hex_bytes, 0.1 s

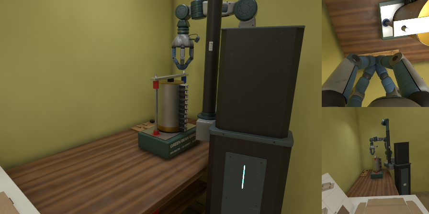R 111 102 1200, -1 100 1, -100 -1 9, 2, tips 0 -10 158, 11 0 158, 0 11 158, -11 0 158. Base. Camera 478, 0 26 97, 100 0 0

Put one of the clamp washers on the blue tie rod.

9127DF763800800800FFF800800800800800800800800800800800800800800800
